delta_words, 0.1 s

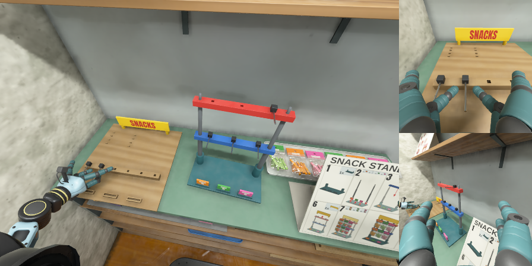R 421 280 131, -53 5 85, 85 0 53, 112, tips 19 -66 131, 19 66 131, -19 66 131, -19 -66 131. L -429 590 338, 16 40 90, 99 0 -17, 112, tips 19 84 122, 19 -84 121, -19 -21 131, -19 21 131. Base. Head 10 48. Camera 661, 0 74 67, 100 0 0

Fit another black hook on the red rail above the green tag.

R right 0t500500499i500500499r500500500 L right 0t500494504i500509505m500500500
